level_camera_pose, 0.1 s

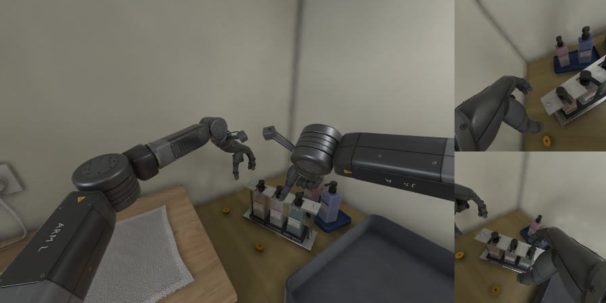R 159 309 412, -25 94 23, 68 0 74, 75, tips 15 2 125, 24 92 126, 6 92 125, -10 40 66, -21 39 60. L 40 338 575, 7 99 -8, -68 -1 -73, 75, tips 15 -2 125, 24 -91 126, 6 -92 126, -10 -40 66, -22 -39 59. Base. Head 25 14. Camera 1290, -3 40 92, 100 7 0
R540577353475594523568500574075t500500500i500500500m500500500r500500500l500500500 L510584394507599492432499427075t500500500i500500500m500500500r500500500l500500500 B500500500 E500500

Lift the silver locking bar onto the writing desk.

R543577353475594522567500574075 L511584393508599492432500426075t500501500l501500500 E499500
